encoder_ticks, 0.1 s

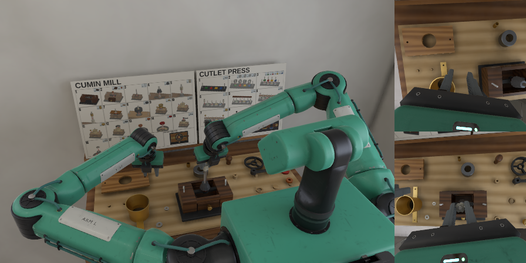R joints 118 8 -109 106 -93 68 92, 544 71 209, 42 5 -91, 11 -99 0, 22. L joints 95 57 -93 111 -99 75 38, 608 269 163, 32 -10 -94, -29 -96 0, 34. Torso joints 640. Camera -290 343 932, 80 -23 -55, -27 -96 0
3390,2143,804,3254,993,2824,3092,22,3128,2697,992,3311,921,2901,2484,34,640

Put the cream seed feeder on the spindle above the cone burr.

3387,2142,800,3255,987,2822,3096,0,3129,2697,992,3311,921,2901,2483,34,640
